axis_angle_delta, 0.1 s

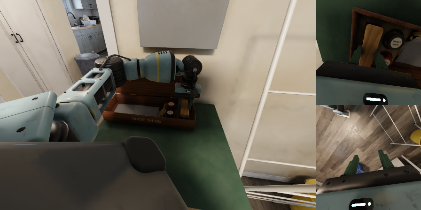R 403 -279 150, 1 0 -100, 93 37 1, 58. L 534 447 67, 0 0 -100, -80 60 0, 37. Base. Head 61 36. Camera 180 77 445, 38 71 -59, 88 -48 0

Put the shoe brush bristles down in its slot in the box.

left position: 0.0 0.0 -1.3; rotation: -0.15 -0.99 -0.02 0.1; gripper: 0.0
base: 0.0 0.0 0.0
head: -0.1 0.0
